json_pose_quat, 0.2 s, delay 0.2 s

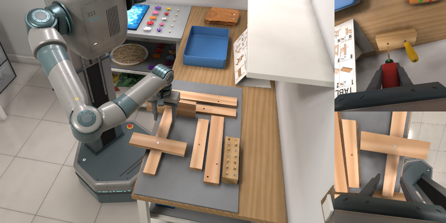R 468 4 887, -3 6 -100, -88 -47 0, 71. L 337 1027 1001, 51 23 -83, -42 91 -1, 42. Base. Camera 1085 -629 1818, -49 51 -71, 73 68 -1
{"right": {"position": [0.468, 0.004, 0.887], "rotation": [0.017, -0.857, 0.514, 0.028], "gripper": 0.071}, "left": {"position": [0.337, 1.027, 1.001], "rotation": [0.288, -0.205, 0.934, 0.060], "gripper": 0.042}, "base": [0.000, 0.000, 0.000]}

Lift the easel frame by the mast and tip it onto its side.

{"left": {"position": [0.337, 1.028, 0.951], "rotation": [0.285, -0.204, 0.934, 0.063], "gripper": 0.032}}
